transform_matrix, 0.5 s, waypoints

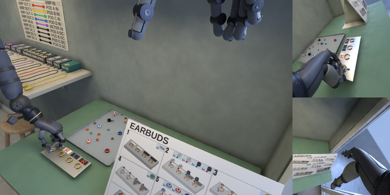R 480 -100 582, 0 0 -100, 100 0 0, 96, tips 15 -12 123, 21 106 124, 4 106 125, -13 107 122, -28 104 102. L 235 376 20, -2 -22 -97, -96 27 -4, 4, tips 18 -33 106, 18 -61 108, 6 -43 69, -10 -41 61, -21 -40 55. Base. Camera 350 -301 618, 34 80 -49, 93 -37 6
right matrix: 0.001 1.000 -0.001 0.480 1.000 -0.001 0.000 -0.100 0.000 -0.001 -1.000 0.582; gripper: 0.096; thumb: 0.015 -0.012 0.123; index: 0.021 0.106 0.124; middle: 0.004 0.106 0.125; ring: -0.013 0.107 0.122; little: -0.028 0.104 0.102
left matrix: -0.276 -0.961 -0.019 0.235 -0.935 0.273 -0.225 0.376 0.221 -0.044 -0.974 0.020; gripper: 0.004; thumb: 0.018 -0.033 0.106; index: 0.018 -0.061 0.108; middle: 0.006 -0.043 0.069; ring: -0.010 -0.041 0.061; little: -0.021 -0.040 0.055
base: 0.000 0.000 0.000

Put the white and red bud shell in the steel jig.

left matrix: -0.276 -0.961 -0.019 0.235 -0.935 0.273 -0.225 0.376 0.221 -0.044 -0.974 0.021; gripper: 0.009; thumb: 0.018 -0.030 0.106; index: 0.017 -0.064 0.107; middle: 0.006 -0.043 0.072; ring: -0.010 -0.040 0.064; little: -0.021 -0.040 0.058
base: 0.000 0.000 -0.001
